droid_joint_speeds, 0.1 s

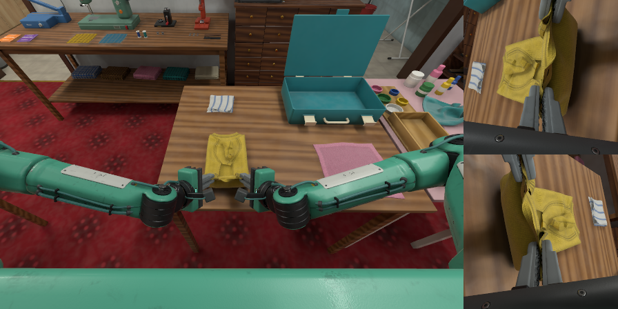R joints 71 39 -110 137 0 -70 18, 452 -38 104, 70 44 -57, 64 -2 77, 5. L joints 73 44 -112 138 -1 -64 17, 454 69 99, 68 -44 -59, -65 1 -76, 5. Torso joints 628. Base. Head 0 52. Camera 130 0 633, 62 0 -79, 0 -100 0

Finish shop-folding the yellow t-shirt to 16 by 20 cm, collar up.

[0.46, 0.06, 0.21, -0.10, 1.07, 0.36, -0.15, 1.00, 0.59, 0.01, 0.05, -0.13, 1.11, 0.41, -0.12, 0.99, 0.002, 0.000, 0.000, 0.00, 0.00, 0.00]
